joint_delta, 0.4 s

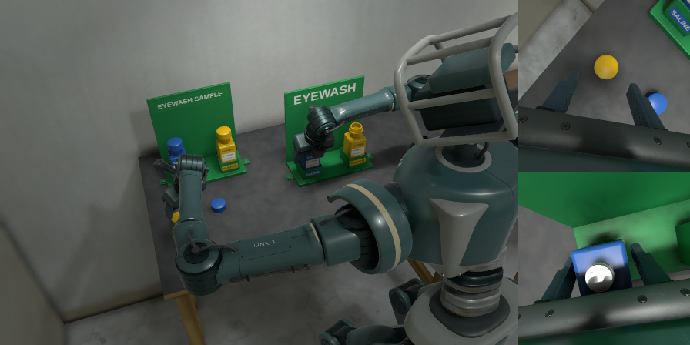R joints 86 8 -91 89 -119 90 95, 511 21 72, 40 -10 -91, -24 -97 0, 73. L joints 77 73 -79 98 -110 72 43, 521 440 83, 39 12 -91, 28 -96 -1, 68. Torso joints 322. Base. Camera -393 670 997, 66 -35 -66, -51 -86 -6

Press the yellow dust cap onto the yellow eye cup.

R514501512517514520508500 L488489496483493483498500 B500500500
